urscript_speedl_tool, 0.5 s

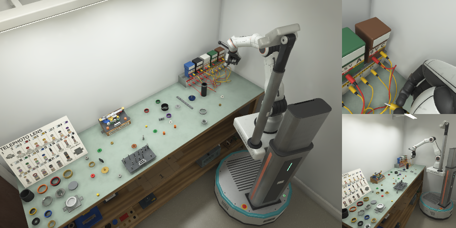R 398 1139 1631, -29 95 -8, 60 25 76, 0, tips 23 53 154, 27 78 157, 9 64 89, -15 61 79, -31 59 72. Base. Camera 2110, -5 72 69, 100 7 0

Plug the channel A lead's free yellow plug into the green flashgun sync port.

speedl(in_tool([0.093, 0.078, 0.074, -0.24, 0.37, 0.45]), a=5)
rq_move(255)
set_thumb([0.000, 0.000, 0.000])
set_index([0.000, 0.000, 0.000])
set_middle([0.000, 0.000, 0.000])
set_ring([0.000, 0.000, 0.000])
set_little([0.000, 0.000, 0.000])
set_base([0.000, 0.000, 0.000])
